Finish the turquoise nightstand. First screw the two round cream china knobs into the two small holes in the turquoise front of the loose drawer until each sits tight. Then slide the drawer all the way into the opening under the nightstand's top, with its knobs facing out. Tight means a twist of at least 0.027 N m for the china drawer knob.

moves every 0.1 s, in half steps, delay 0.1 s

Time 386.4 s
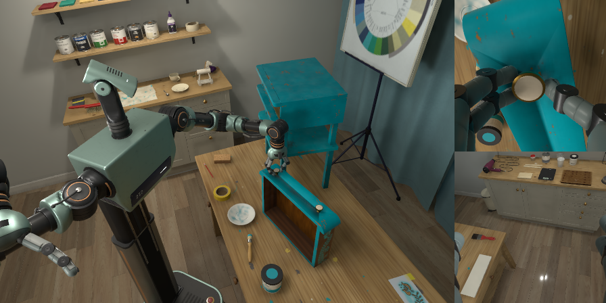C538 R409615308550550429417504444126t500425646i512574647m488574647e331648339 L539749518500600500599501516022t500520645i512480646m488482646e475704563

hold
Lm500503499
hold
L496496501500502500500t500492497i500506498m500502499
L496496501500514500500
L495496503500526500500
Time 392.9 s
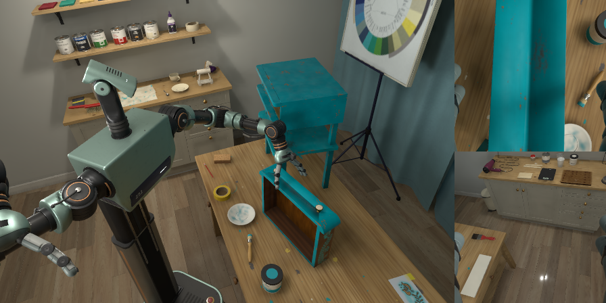C538 R409615308550550429417504444126t500425646i512574647m488574647e331648339 L552744495525586456414500449126t500575645i512426647m488426647e473700567

L519508467478500488500
L510504480487500491500
L503500493495500495500
hold
hold
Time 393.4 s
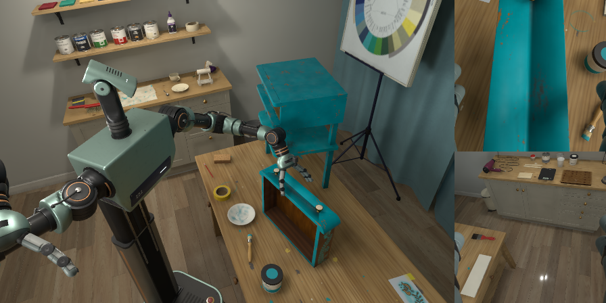C538 R409615308550550429417504444126t500425646i512574647m488574647e331648339 L556746488532577445414500450126t500575645i512426647m488426647e471706564

hold
L498512502t500495500i500505500m500505500
L498524502
L498536500t500495500i500504500m500505500
L498540502t500496500i500504500m500504500
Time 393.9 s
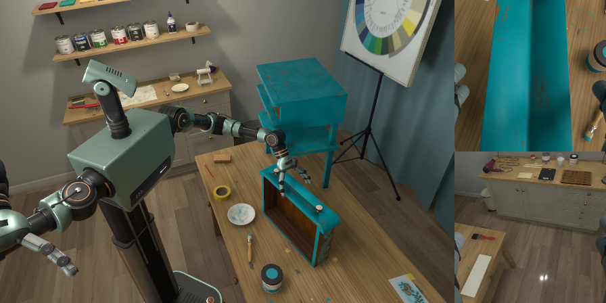C538 R409615308550550429417504444126t500425646i512574647m488574647e331648339 L556749488532577445414500450122t500570646i512431647m488431647e470708563

L498544502t500498501i500501501m500501501
L498542502t500495502i500504501m500504501
L498534502t500501500i500500499m500500499
L498522502t500497500i500503500m500504500
L498512502t500493501i500506501m500506501
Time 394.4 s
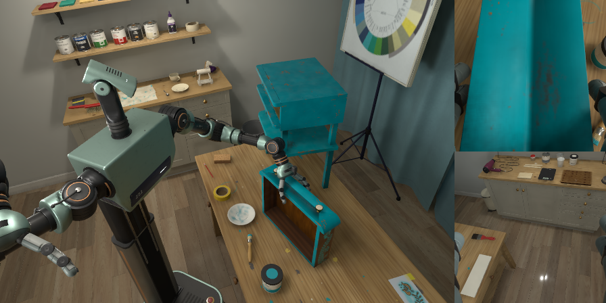C538 R409615308550550429417504444126t500425646i512574647m488574647e331648339 L556760488532577445414500450114t500566647i512435647m488435647e467714559

Lt500499500i500501500m500501500
Lt500503499i500498499m500497499
Lm500496499
Lt500498499i500502499m500502499
Lt500495500i500504500m500504500
Lt500494500i500505500m500504500
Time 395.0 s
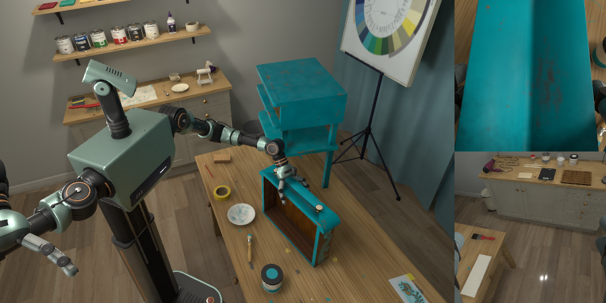C538 R409615308550550429417504444126t500425646i512574647m488574647e331648339 L556761488532577445414500450110t500564646i512437647m488437647e467715558

Li500505500m500505500
Li500505500
Li500505500m500505500
Lt500498499i500505500m500505500
Lt500497499i500505500m500505500
Lt500497500i500505500m500505500
Lt500496500i500505500m500505500
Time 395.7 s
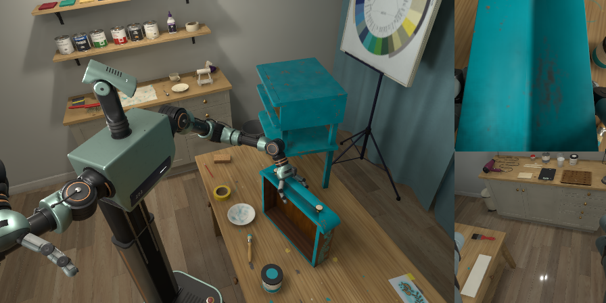C538 R409615308550550429417504444126t500425646i512574647m488574647e331648339 L556761488532577445414500450093t500557645i512447647m488447647e467715558

Lt500496500i500505500m500505500
Lt500496500i500499500m500505500
Lt500496500i500499500m500499500
Lt500496500m500499500
Li500505500m500505500
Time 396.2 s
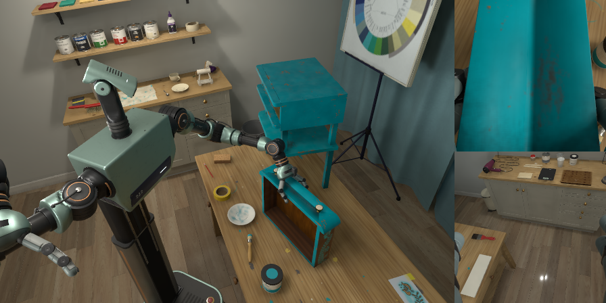C538 R409615308550550429417504444126t500425646i512574647m488574647e331648339 L556761488532577445414500450086t500552645i512448646m488450647e467715558

Lt500485500i500515500m500516500
Lt500474498i500524499m500525498
Lt500471496i500525498m500527497
Lt500471496i500526498m500528497
hold
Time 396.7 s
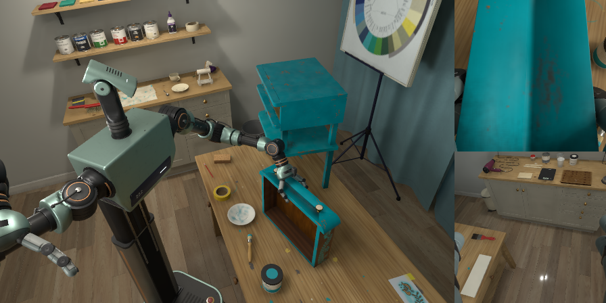C538 R409615308550550429417504444126t500425646i512574647m488574647e331648339 L556761488533577445414501449078t500547645i512451646m488451646e467715558

Lt500474497i500527498m500529497
hold
L498496502498502502500
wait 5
L498494502
hold
hold
L498484502
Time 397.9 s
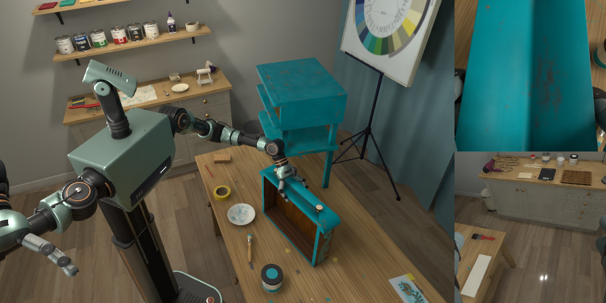C538 R409615308550550429417504444126t500425646i512574647m488574647e331648339 L556761488533577445414500449079t500547645i512450647m488451647e467715558

L498472500
L501456496498500502500
L501446494495496503500
L500440492492492509500
L502444490491488513500
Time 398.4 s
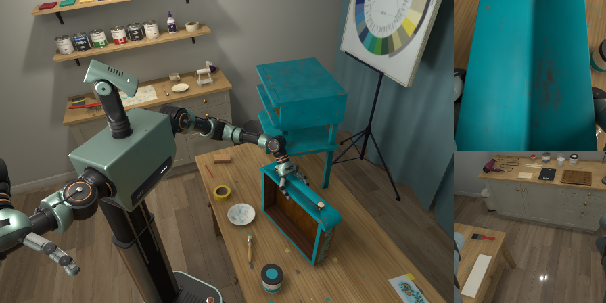C538 R410615308550550429417504444126t500425646i512574647m488574647e331648339 L557755488532577444415498448079t500547645i512450647m488451647e469713560

L505440487489486514500
L507436485487482516500
L507430485486482518500
L505430485484482517500
L505432485484482517500
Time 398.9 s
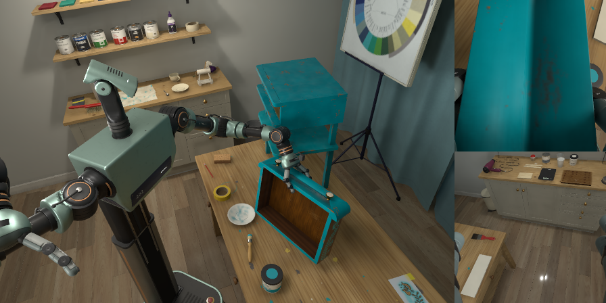C538 R410615308550550429417504444126t500425646i512574647m488574647e331648339 L559741484529576441424481438079t500547645i512450647m488451647e474709559

L505434485482482517500
L505432485482480517500
L503430484481480517500
L505432485481480515500
L505434485481482515500
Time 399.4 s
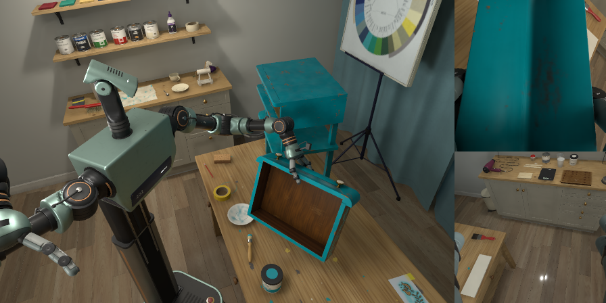C538 R410615308550550429417504444126t500425646i512574647m488574647e331648339 L562725480529571436440461430079t500546645i512450647m488451647e479706557

L503434486479482514500
L503436486479480512500
L504434489479480512500
L504434489477482512500
L504434491475482512500
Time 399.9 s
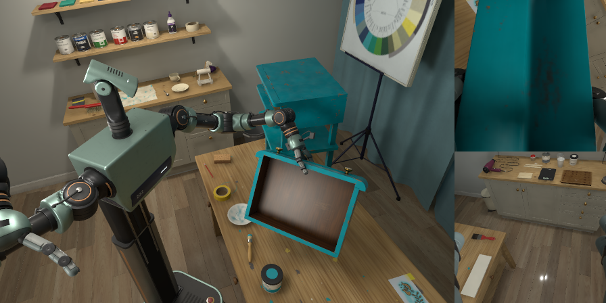C538 R410615308550550429417504444126t500425646i512574647m488574647e331648339 L564710475533564431458444429079t500546645i512450647m488450647e483702556

L506436491475480512500
L505434493473480511500
L505434493473482511500
L507434493474482509500
L507434493472482507500
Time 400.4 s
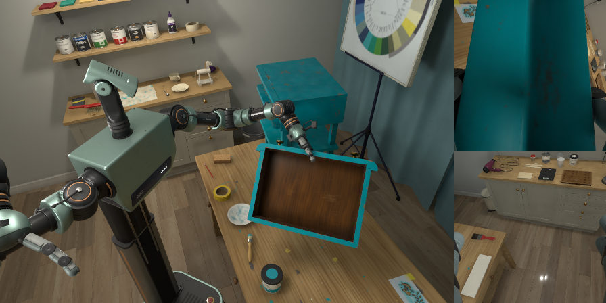C538 R410615308550550429417504444126t500425646i512574647m488574647e331648339 L567695473540554426476428435079t500546645i512450647m488450647e485699557

L507432495472484507500
L507432495470484507500
L507440495472484507500
L505446495475486505500
L505452495479488504500
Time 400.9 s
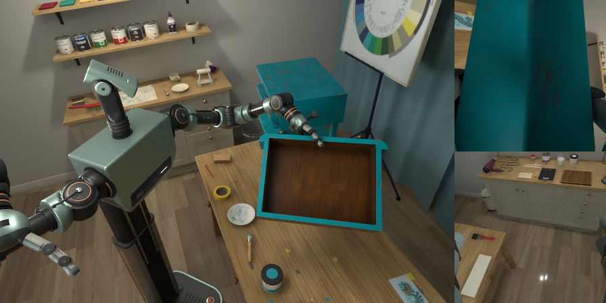C538 R410615308550550429417504444126t500425646i512574647m488574647e331648339 L571679471549541423490415448079t500545645i512449647m488449646e487696557

L503458494481490503500i500529497m500532496
L501468496484494501500
L498476500486496499500
L496484501
hold
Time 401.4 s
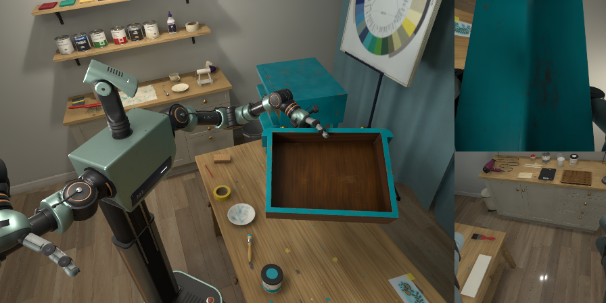C538 R410615308550550429417504444126t500425646i512574647m488574647e331648339 L573671470555534424495410456079t500545645i512449646m488449646e489695556

L494490501489500502500
L494492501487500502500
hold
L496492499
L496490499490500500500
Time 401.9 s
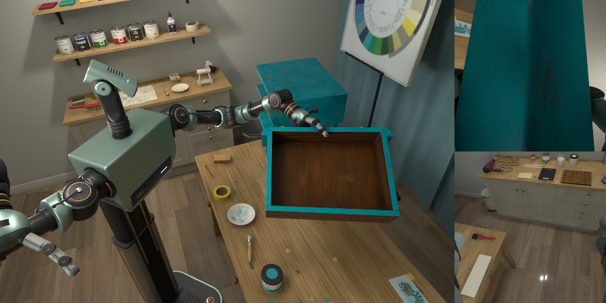C538 R410615308550550429417504444126t500425646i512574647m488574647e331648339 L573671470555533423496409458079t500544645i512448646m488449646e488695557

hold
hold
hold
hold
L492490500
hold
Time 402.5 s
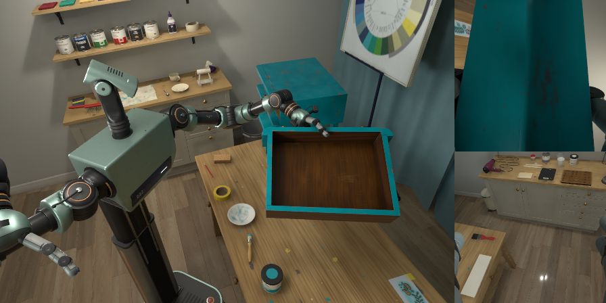C538 R410615308550550429417504444126t500425646i512574647m488574647e331648339 L573671470555532423495409459079t500544645i512448646m488449646e488695557

hold
hold
E506491
E524468
E549434
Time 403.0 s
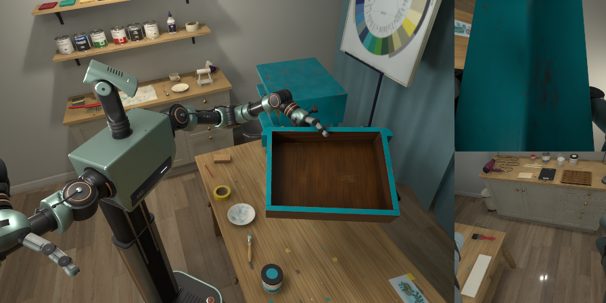C538 R410615308550550429417504444126t500425646i512574647m488574647e331648339 L573671470555532423495409459079t500544645i512448646m488449646e488695557

E572404
E584388
E580392
L494490499491500500500 E562416
hold
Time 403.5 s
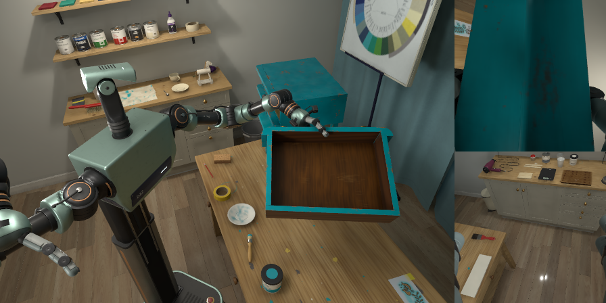C538 R410615308550550429417504444126t500425646i512574647m488574647e331648339 L573671470555532423495409459079t500544645i512448646m488449646e488695557

hold
hold
hold
L494492501
hold
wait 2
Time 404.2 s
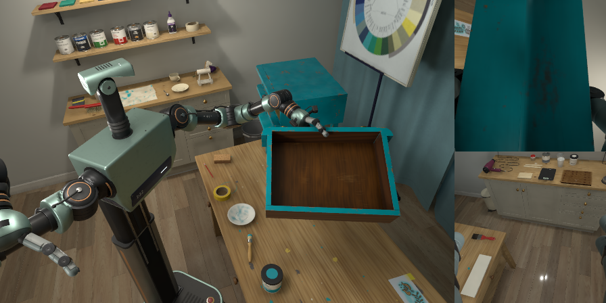C538 R410615308550550429417504444126t500425646i512574647m488574647e331648339 L573671470555532423495409460079t500544645i512448646m488449646e488695557

Re500502500
R493504502e500504500
R493506502e500506500
R493510499e500510500
R493510499e500512500
R493514499e500514500 L494490501
R493516502e500514500
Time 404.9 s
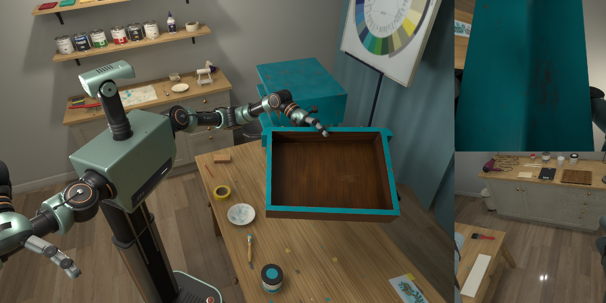C538 R410617308550550429417504444126t500425646i512574647m488574647e331650339 L573671470555532423495409459079t500544645i512448646m488449646e489697556

R493518502e500518500 Le513522480
R492520501e500520500 Le514524478
R493524499e499526502 Le518530476
Re492524507 Le518530476
Re486520512 Le518532476
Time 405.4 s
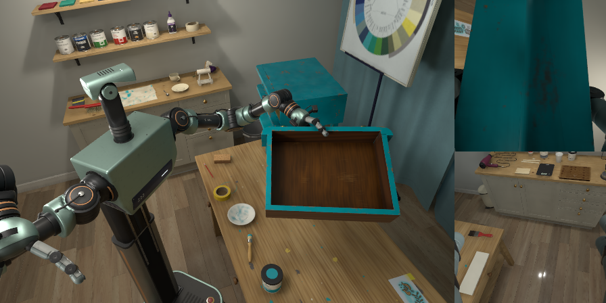C538 R410622308548552429416503445126t500425646i512574647m488574647e333653338 L573670470555532423495409460079t500544645i512448646m488449646e490698555

Re482520514 Le518532476
R487506500e483520515 Le520532475
Re485520513 Le520532475
Re485520513 Le520532475
Re485520513 Le520532475
Re485520513 Le520532475
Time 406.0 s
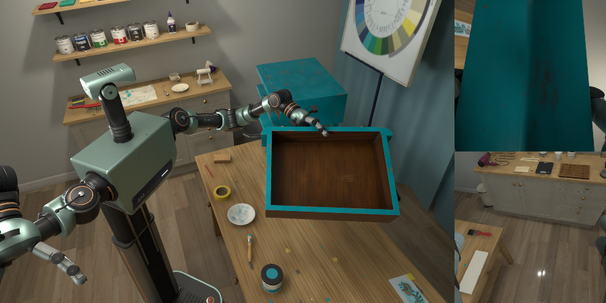C538 R410622309547553429416503446126t500425646i512574647m488574647e333653338 L573671470555532423495409459079t500544645i512448646m488449646e490698555

Re485520513 Le520532475
Re485520513 Le520532475
Re485520513 Le520532475
Re485520513 Le520532475
Re485520513 Le520532475
Re485520513 Le520532475
Re485520513 Le520532475
Re485520513 Le520532475
Re485520513 Le520532475
R493500502500500500500 L493492502
hold
R492498501
Re477482520 L494490501
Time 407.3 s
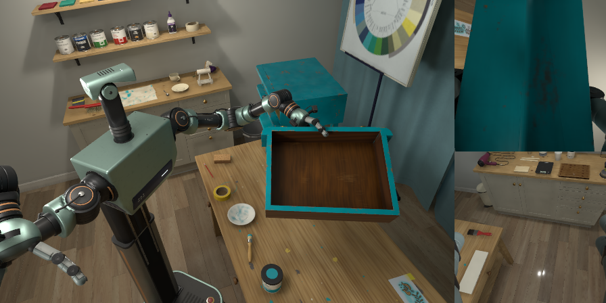C538 R410622309547553429416503446126t500425646i512574647m488574647e333653338 L573671470555532423495409460079t500544645i512448646m488449646e489698556

Re458468541
Re451462553 Le512520481
Re457462558 Le516524479
R494496501e456454572 Le520530475
Re455454574 Le520530475
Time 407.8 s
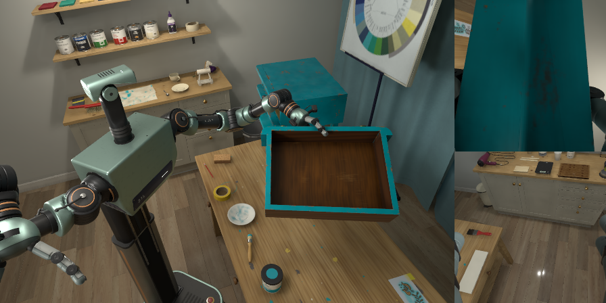C538 R410622309547553429416503446126t500425646i512574647m488574647e327649343 L573670470555531423495409460079t500544645i512448646m488449646e490699555

Re455452574 Le518530476
Re452452574 Le518530476
Re452452574 Le518530476
Re452452574 Le518530476
Re454452576 Le520530475
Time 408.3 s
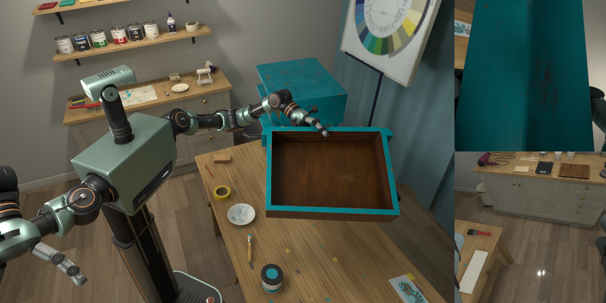C538 R410622308547553429416503446126t500425646i512574647m488574647e327649343 L573671470555532423495409459079t500544645i512448646m488449646e490699555

Re454452576 L494490501e520530475
Re454452576 Le520530475
Re454452576 Le520530475
Re452452574 Le520530475
Re452452574 Le518530476
Re452452574 Le518530476
Re454452576 Le520530475
Re454452576 Le520530475
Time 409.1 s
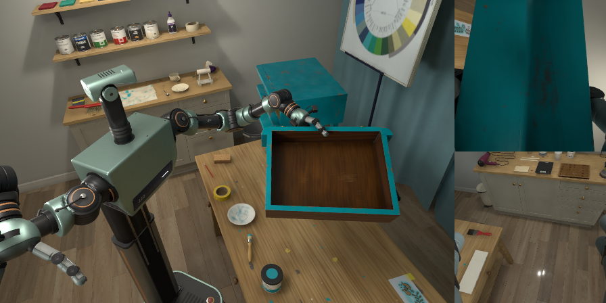C538 R410622309547553429416503446126t500425646i512574647m488574647e327649343 L573671470555532423495409460079t500544645i512448646m488449646e490699555

Re454452576 Le520530475
Re454452576 Le520530475
Re454452576 Le520530475
L493492502
hold
R495496504
R501486506
R505474506
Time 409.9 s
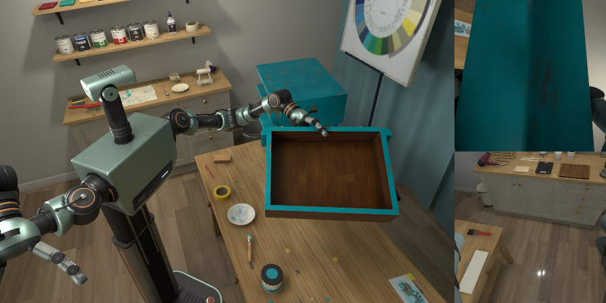C538 R411622309547553429416503446126t500425646i512574647m488574647e326648345 L573671470555532423495409459079t500544645i512448646m488449646e490699556

R510464510
R515458514
R517458513
R515462509
R511470506
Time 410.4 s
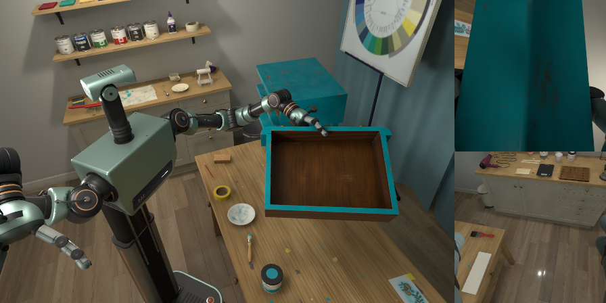C538 R415612311547553429416502446126t500425646i512574647m488574647e320624366 L572671471555531423495409460079t500544645i512448646m488449646e490699556

R503482502
R496492499
hold
hold
hold
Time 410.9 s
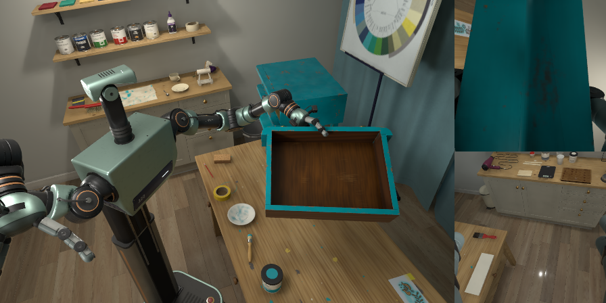C538 R417609311547553429416503446126t500425646i512574647m488574647e322617372 L573671470555532423495409459079t500544645i512448646m488449646e490699556

hold
hold
R492498501
R489496501
R487496500
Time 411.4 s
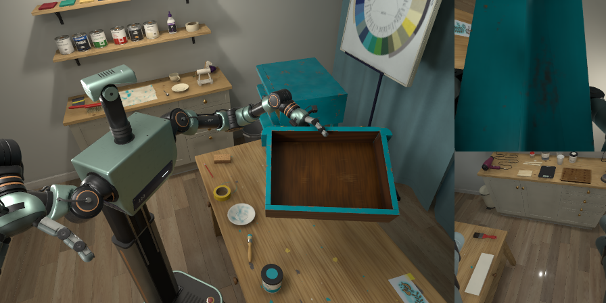C538 R417609312547553429416503446126t500425646i512574647m488574647e322617372 L573671470555532423495409460079t500544645i512448646m488449646e490699556

R489498501
hold
hold
hold
R494500501
R493504499
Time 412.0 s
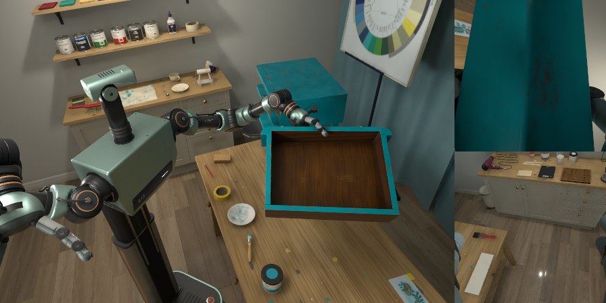C538 R416609312547553429416503446126t500425646i512574647m488574647e321618372 L573671470555532423495409459079t500544645i512448646m488449646e490699556

R493506499e503506500 Le508512486
R493508499e503508502 Le512516484
R492512501e504512505 Le515522481
R492516501e504518508 Le517528478
R493512499e505514514 Le518530476
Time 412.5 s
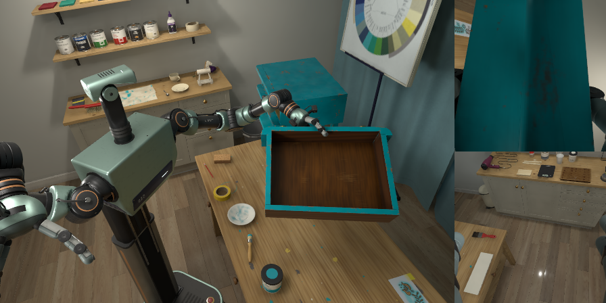C538 R416612312547553429416502446126t500425646i512574647m488574647e321620370 L573671470555532423495409460079t500544645i512448646m488449646e490699556

Re508508519 Le518530476
Re507504523 Le518530476
Re507504523 L494490501e518530476
Re507504523 Le518530476
Re507504523 Le518530476
Re507506523 Le518530476
Re507506523 Le518530476
Re507506523 Le518530476
Re507506523 Le518530476
Re507506523 Le518530476
Re507506523 Le518530476
Re507506523 Le518530476
Re507506523 Le518530476
Re507506523 Le518530476
Re507506523 Le518530476
Re507506523 Le518530476
R493498499500500500500 L493492502
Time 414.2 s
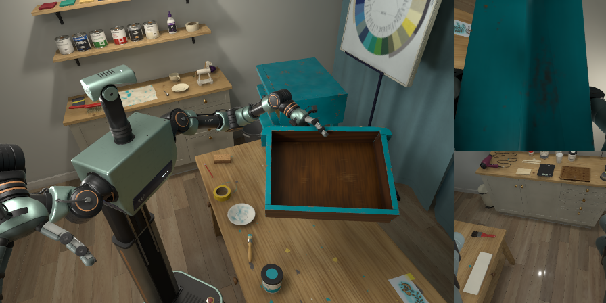C538 R417613312547553429416502446126t500425646i512574647m488574647e321621369 L573671470555532423495409459079t500544645i512448646m488449646e490699556

hold
L494490501
L501480498493498499500
L508468496496494499500
R494500501 L509452495498490499500
